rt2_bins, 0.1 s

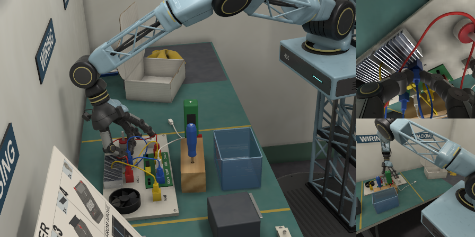R 815 122 64, -28 22 -93, -75 -65 8, 6, tips 0 -15 174, 30 102 173, 0 15 178, -30 103 172. Base. Camera 1009 1406 893, -24 -84 -49, -95 30 -5

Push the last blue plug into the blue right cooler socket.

0 128 128 128 128 128 128 221 128 124 129 128 132 125 128 133 130 128 132 125 128 128 128
